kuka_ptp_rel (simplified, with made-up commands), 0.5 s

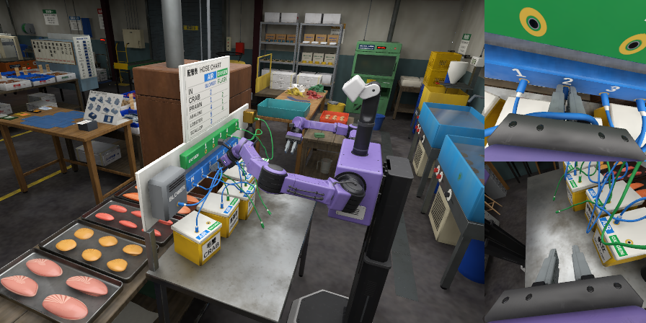R joints 106 95 75 98 107 101 -115, 429 -387 228, 7 76 -64, 100 -9 1, 28. L joints 106 27 77 86 -101 -73 -89, 699 91 276, 76 0 -65, 0 -100 0, 12. Torso joints 796. Base. Camera 103 1255 929, 32 -84 -43, -93 -37 3

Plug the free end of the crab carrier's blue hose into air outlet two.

R: PTP_REL {A1 -0.04, A2 -0.19, A3 -0.07, A4 -0.21, A5 0.07, A6 -0.03, A7 -0.06}
L: PTP_REL {A1 -0.02, A2 -0.05, A3 0.06, A4 -0.38, A5 0.50, A6 0.14, A7 -0.45}
L: GRIP(26.5)
